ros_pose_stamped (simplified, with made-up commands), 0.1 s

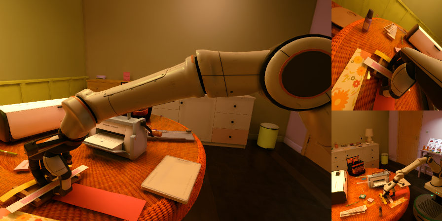R 848 -89 4, 1 0 -100, 97 -25 1, 24, tips 23 35 155, 24 98 157, 9 62 105, -14 57 94, -30 56 84. Base. Camera 461 266 363, 16 -96 -24, -98 -18 5
pose: {position: {x: 0.8481, y: -0.0890, z: 0.0043}, orientation: {x: 0.791, y: 0.611, z: 0.004, w: 0.001}}
gripper: {position: 0.0241}
thumb: {thumb_x: 0.0233, thumb_y: 0.0346, thumb_z: 0.1547}
index: {index_x: 0.0236, index_y: 0.0983, index_z: 0.1566}
middle: {middle_x: 0.0086, middle_y: 0.0618, middle_z: 0.1055}
ring: {ring_x: -0.0141, ring_y: 0.0574, ring_z: 0.0938}
little: {little_x: -0.0301, little_y: 0.0557, little_z: 0.0844}
base: {forward: 0.0000, left: 0.0000, turn_left: 0.000}

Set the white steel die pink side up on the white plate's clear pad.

pose: {position: {x: 0.8476, y: -0.0885, z: 0.0040}, orientation: {x: 0.791, y: 0.611, z: 0.003, w: 0.001}}
gripper: {position: 0.0240}
thumb: {thumb_x: 0.0234, thumb_y: 0.0347, thumb_z: 0.1547}
index: {index_x: 0.0235, index_y: 0.0982, index_z: 0.1567}
middle: {middle_x: 0.0086, middle_y: 0.0619, middle_z: 0.1055}
ring: {ring_x: -0.0141, ring_y: 0.0575, ring_z: 0.0937}
little: {little_x: -0.0297, little_y: 0.0556, little_z: 0.0845}
base: {forward: 0.0001, left: -0.0001, turn_left: 0.000}
